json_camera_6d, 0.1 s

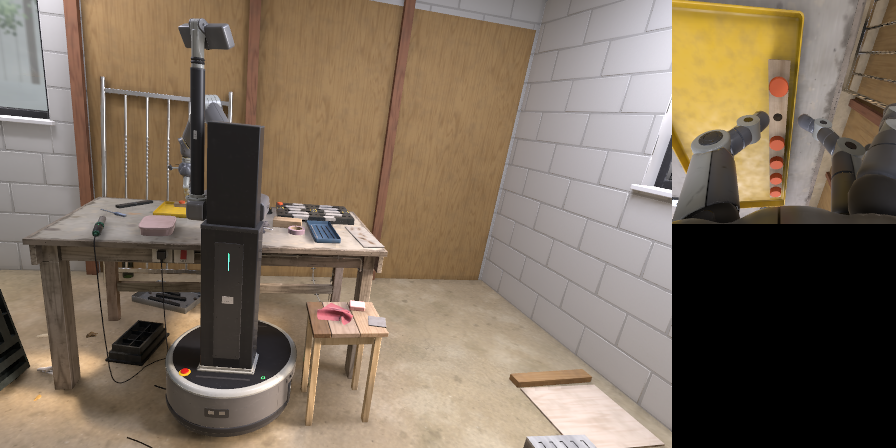R -840 -181 2132, -11 93 35, -17 -36 92, 38, tips 0 -32 176, 30 125 156, 0 29 178, -30 124 157. Base. Camera 600, 11 -95 -28
{"arm": {"position": [-0.840, -0.181, 2.132], "rotation": [-0.979, -0.046, -0.198, -0.169, -0.361, 0.917], "gripper": 0.038, "thumb": [0.000, -0.032, 0.176], "index": [0.030, 0.125, 0.156], "middle": [0.000, 0.029, 0.178], "ring": [-0.030, 0.124, 0.157]}, "base": [0.000, 0.000, 0.000]}

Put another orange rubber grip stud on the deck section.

{"arm": {"position": [-0.870, -0.167, 2.125], "rotation": [-0.979, -0.048, -0.199, -0.168, -0.367, 0.915], "gripper": 0.038, "thumb": [0.000, -0.032, 0.176], "index": [0.030, 0.125, 0.156], "middle": [0.000, 0.029, 0.178], "ring": [-0.030, 0.125, 0.157]}, "base": [0.000, 0.000, 0.000]}
